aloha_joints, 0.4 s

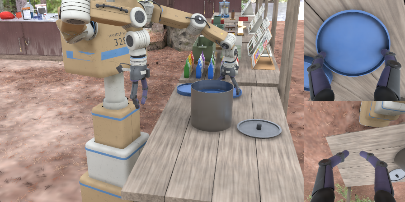R joints 123 45 -122 119 -72 16 65, 345 -314 251, 0 0 -100, -8 100 0, 27, tips 0 -22 146, 0 21 146. L joints 75 41 -127 32 -52 30 -104, 404 560 24, -3 1 -100, 94 -34 -3, 126, tips 0 76 143, 0 -82 142. Torso joints 586. Base. Camera 979 -1339 722, -46 81 -36, 87 48 -3
[1.304, 0.711, -2.214, 0.564, -0.904, 0.515, -1.814, 1.00, 0.000, 0.076, 0.143, 0.000, -0.082, 0.142, 2.147, 0.793, -2.132, 2.079, -1.261, 0.272, 1.140, 0.21, 0.000, -0.022, 0.146, 0.000, 0.021, 0.146, 0.586, 0.000, 0.000, 0.000]

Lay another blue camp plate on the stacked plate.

[1.316, 0.730, -2.194, 0.605, -0.916, 0.483, -1.814, 1.00, 0.000, 0.085, 0.140, 0.000, -0.100, 0.131, 2.146, 0.793, -2.132, 2.080, -1.261, 0.272, 1.140, 0.21, 0.000, -0.022, 0.146, 0.000, 0.021, 0.146, 0.586, 0.000, 0.000, 0.000]
